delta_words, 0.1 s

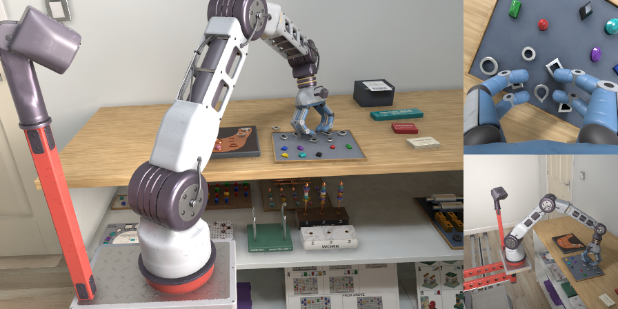R 240 499 1114, 15 94 -30, -89 0 -45, 33, tips 18 -24 130, 18 25 130, -18 26 130, -18 -26 131. Base. Camera 518, -2 45 89, 100 5 0

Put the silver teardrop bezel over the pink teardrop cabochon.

R down 5 close 19t500510500i500489500m500489500r500511500 B500500500
